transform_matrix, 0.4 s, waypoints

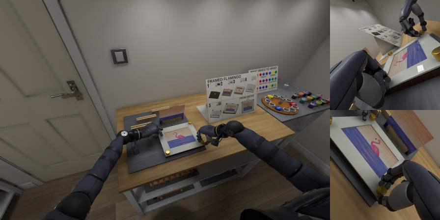R 458 -345 45, 0 0 -100, 92 39 0, 17, tips 15 30 125, 24 62 126, 6 62 126, -10 40 66, -21 39 59. L 572 -129 38, 13 -59 -79, -16 78 -61, 0, tips 21 -44 80, 17 -49 125, 6 -43 75, -10 -40 66, -22 -39 60. Base. Camera 126 -23 646, 72 -21 -66, -28 -96 0
right matrix: -0.393 0.920 0.002 0.458 0.920 0.393 -0.001 -0.345 -0.002 0.001 -1.000 0.045; gripper: 0.017; thumb: 0.015 0.030 0.125; index: 0.024 0.062 0.126; middle: 0.006 0.062 0.126; ring: -0.010 0.040 0.066; little: -0.021 0.039 0.059
left matrix: -0.979 -0.160 0.127 0.572 -0.204 0.778 -0.594 -0.129 -0.003 -0.608 -0.794 0.038; gripper: 0.000; thumb: 0.021 -0.044 0.080; index: 0.017 -0.049 0.125; middle: 0.006 -0.043 0.075; ring: -0.010 -0.040 0.066; little: -0.022 -0.039 0.060
base: 0.000 0.000 0.000

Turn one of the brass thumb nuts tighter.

right matrix: -0.261 0.965 0.002 0.460 0.965 0.261 -0.001 -0.346 -0.001 0.001 -1.000 0.042; gripper: 0.000; thumb: 0.018 0.064 0.111; index: 0.021 0.046 0.120; middle: 0.005 0.047 0.118; ring: -0.010 0.040 0.062; little: -0.020 0.039 0.056
left matrix: -0.979 -0.166 0.120 0.572 -0.205 0.792 -0.575 -0.127 0.000 -0.588 -0.809 0.021; index: 0.020 -0.034 0.119; middle: 0.006 -0.043 0.074; ring: -0.010 -0.040 0.067; little: -0.022 -0.039 0.061
